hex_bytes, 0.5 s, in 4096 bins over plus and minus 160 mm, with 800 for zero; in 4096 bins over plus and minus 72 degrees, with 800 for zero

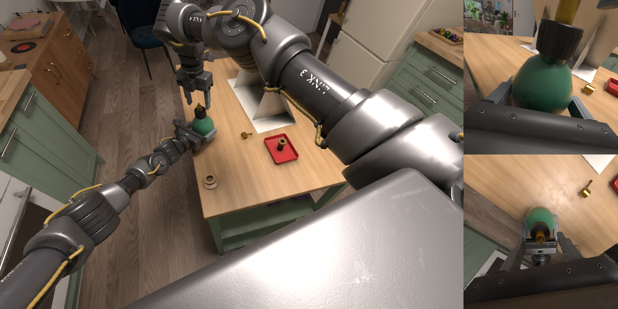R -120 473 562, 0 100 -4, 93 -1 -37, 64. L -115 605 570, 53 22 82, 84 0 -55, 92. Base. Head -24 55. Camera 651, 0 82 58, 100 0 0

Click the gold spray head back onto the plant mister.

8A4A7D6507BE7786916B7800800800800800800421800800800800800
